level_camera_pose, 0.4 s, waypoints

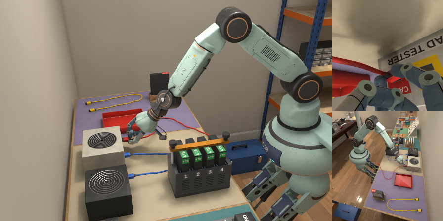R -158 701 1003, -64 76 8, -64 -47 -61, 21, tips 0 28 99, 12 7 146, -13 -5 144. Base. Camera 757, -1 49 87, 100 2 0
R461675501436576508436453439021t500500500i500500500m500500500 B500500500

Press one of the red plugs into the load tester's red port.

R460675500435575510438455436020t500499499i500500501m501510503
